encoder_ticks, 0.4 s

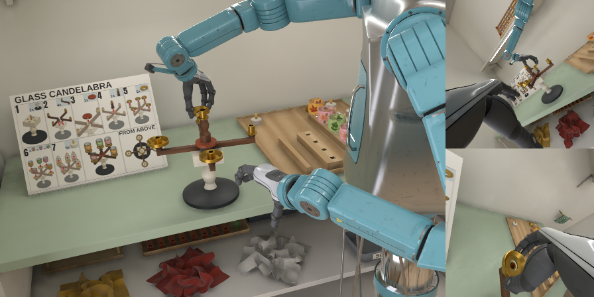R joints 89 19 -108 51 77 -103 146, 550 -303 211, 1 -1 -100, -40 -92 1, 54, tips 14 10 124, 24 78 125, 6 78 125. L joints -24 29 -13 133 45 -32 -27, 325 113 173, 39 -37 -84, -62 57 -54, 96, tips 15 12 123, 21 -106 124, 4 -106 125. Torso joints 417. Base. Camera 171 1050 763, 21 -87 -44, -98 -19 -8
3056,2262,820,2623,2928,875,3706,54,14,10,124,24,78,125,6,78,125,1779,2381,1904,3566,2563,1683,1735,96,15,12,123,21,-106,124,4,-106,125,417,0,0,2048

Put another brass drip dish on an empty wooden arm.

3043,2256,820,2610,2923,886,3704,39,15,17,124,23,74,124,6,75,125,1779,2381,1904,3566,2563,1683,1735,96,15,12,123,21,-106,124,4,-106,125,417,0,0,2048
